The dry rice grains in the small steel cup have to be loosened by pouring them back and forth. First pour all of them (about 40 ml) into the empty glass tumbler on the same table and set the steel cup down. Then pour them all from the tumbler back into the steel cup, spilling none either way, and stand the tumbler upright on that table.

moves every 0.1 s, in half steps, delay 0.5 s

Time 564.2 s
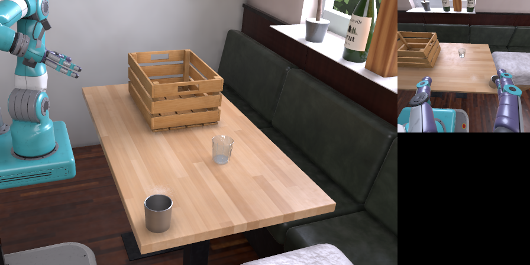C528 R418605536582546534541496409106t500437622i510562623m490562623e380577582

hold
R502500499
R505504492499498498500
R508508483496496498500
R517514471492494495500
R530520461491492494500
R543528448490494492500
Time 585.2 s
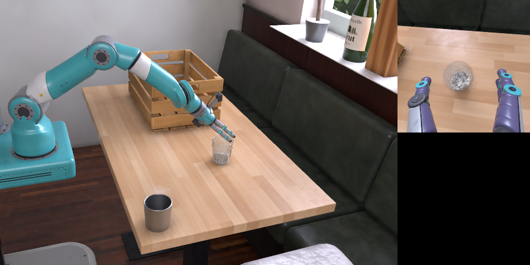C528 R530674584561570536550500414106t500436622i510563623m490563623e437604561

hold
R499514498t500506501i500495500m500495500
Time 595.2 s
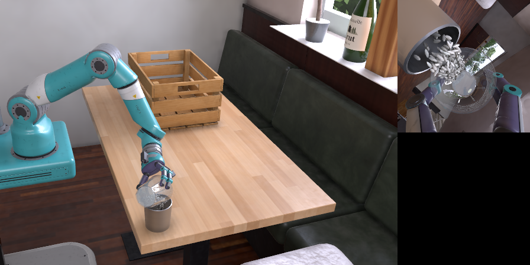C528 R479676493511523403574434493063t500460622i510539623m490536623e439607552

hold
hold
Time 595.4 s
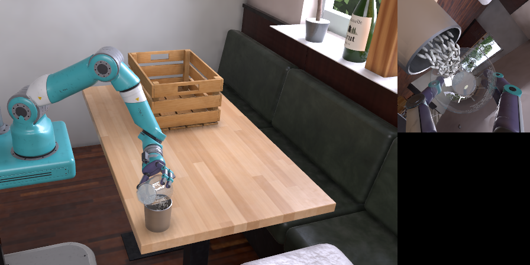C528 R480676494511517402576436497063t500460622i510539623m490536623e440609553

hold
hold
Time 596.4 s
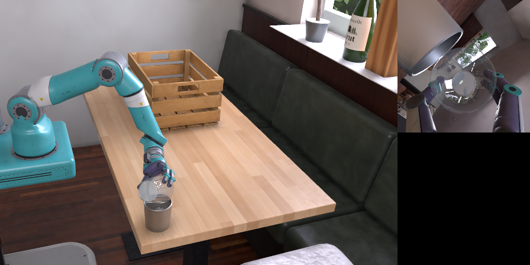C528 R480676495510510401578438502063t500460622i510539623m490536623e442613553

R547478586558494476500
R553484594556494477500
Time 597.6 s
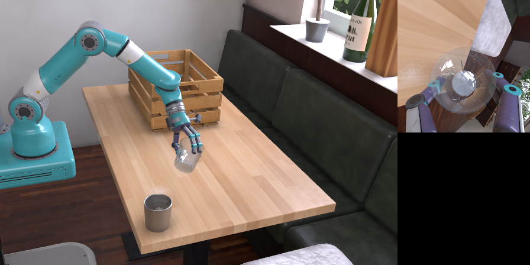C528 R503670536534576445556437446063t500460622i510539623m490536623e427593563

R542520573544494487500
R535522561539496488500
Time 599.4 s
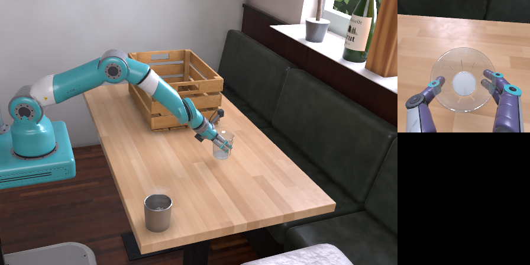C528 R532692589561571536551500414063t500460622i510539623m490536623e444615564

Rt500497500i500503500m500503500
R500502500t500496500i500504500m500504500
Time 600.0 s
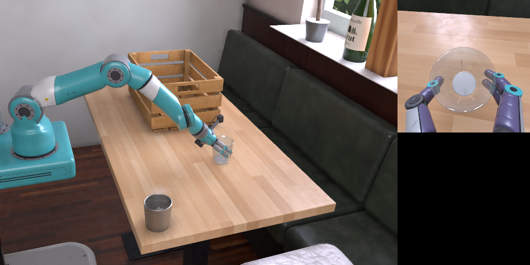C528 R532696589561570536551500414068t500458622i510541623m490539623e445618564

Rt500495500
R500498500
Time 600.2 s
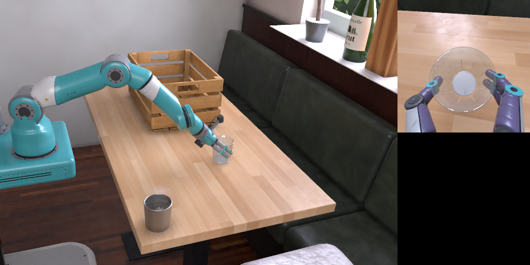C528 R532697589561570536551500414072t500456622i510543623m490541623e445618564

R500488500i500501500m500501500
R498474501
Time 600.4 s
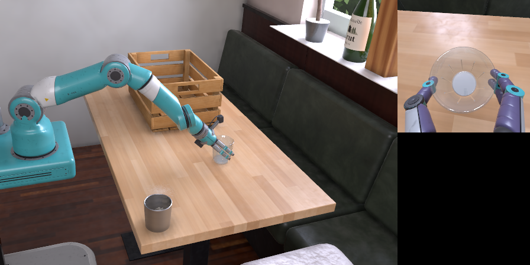C528 R532697589561570536551500414096t500444622i510555624m490553624e445618564

R496450498
R493428497
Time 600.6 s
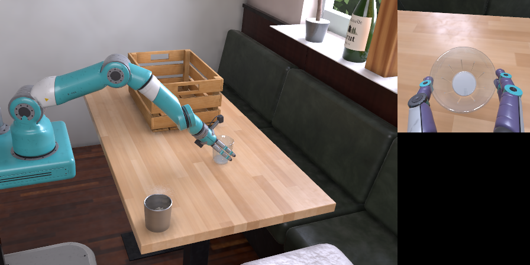C528 R532697589561570536551500414106t500439623i510561623m490561623e445618564

R490414495
R485412490
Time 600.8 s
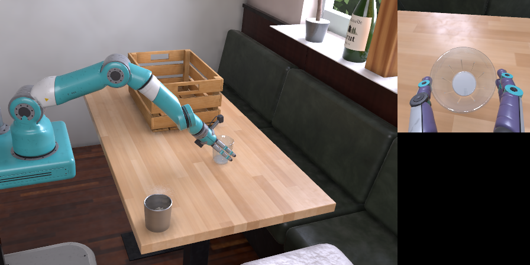C528 R532696589561570536551500414106t500437623i510563623m490562623e445617564

R477414486
R471418483
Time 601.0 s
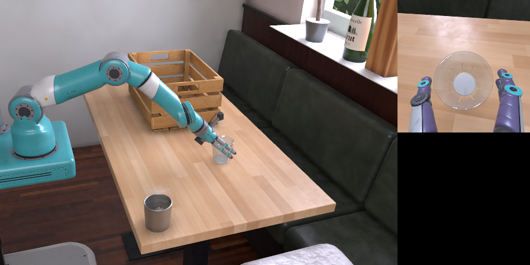C528 R532693589561570536551500414106t500436622i510563623m490563623e444616564

R467428480
R466442479
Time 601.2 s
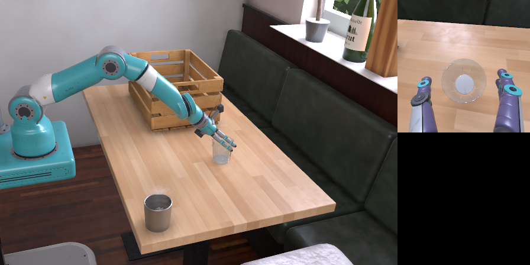C528 R532684588561570536551500414106t500436622i510563623m490563623e442611564

R475464485
R486482492
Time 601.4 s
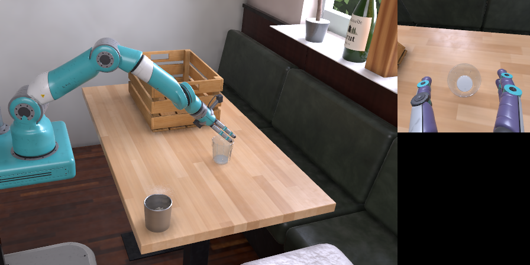C528 R530675587562570536551500414106t500436622i510563623m490563623e438605563

R495494496
hold
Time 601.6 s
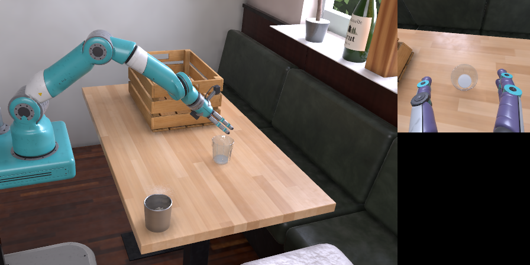C528 R526666585562570536551500414106t500436622i510563623m490563623e433599562

hold
hold
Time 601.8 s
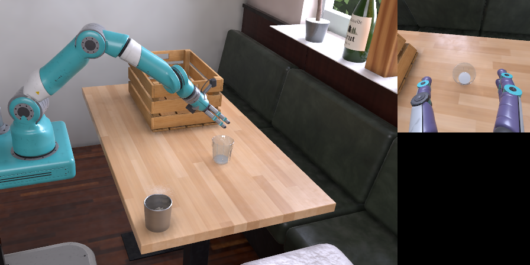C528 R522660583562570536551500414106t500436622i510563623m490563623e428593560

hold
hold
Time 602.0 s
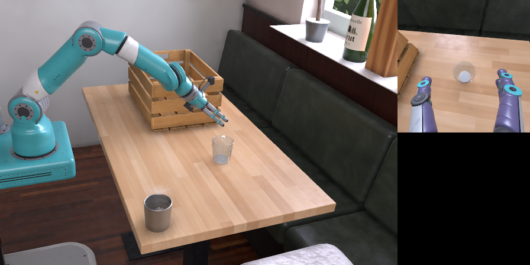C528 R522659583561570536551500414106t500436622i510563623m490563623e427593560

hold
hold
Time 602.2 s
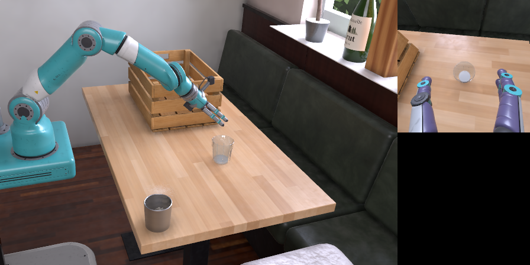C528 R522659582561570536551500414106t500436622i510563623m490563623e427593560

hold
hold
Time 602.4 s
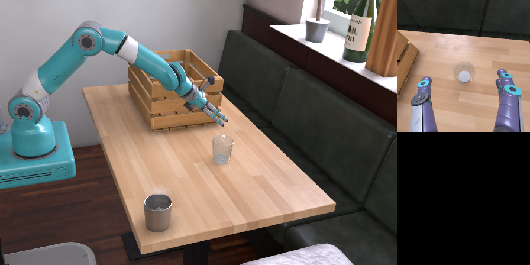C528 R522659582561570536551500414106t500436622i510563623m490563623e427593560

hold
hold
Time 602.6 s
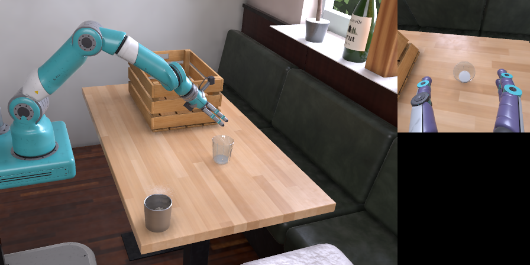C528 R522659582561570536551500414106t500436622i510563623m490563623e427593560

hold
hold
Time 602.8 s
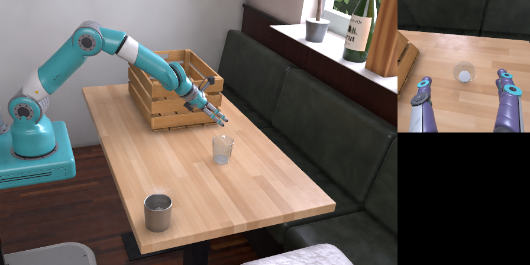C528 R522659582561570536551500414106t500436622i510563623m490563623e427593560

done
